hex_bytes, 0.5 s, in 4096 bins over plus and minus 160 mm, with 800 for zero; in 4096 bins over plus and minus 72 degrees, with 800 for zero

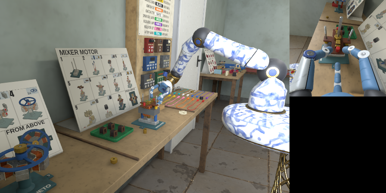R 68 288 1096, -52 44 -74, -67 33 66, 43, tips 0 -23 147, 20 11 147, -37 21 147. Base. Camera 412, 1 25 97, 100 -3 0

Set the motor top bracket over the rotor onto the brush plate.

7FF806688800800800B1C800800800800800800800800800800800800
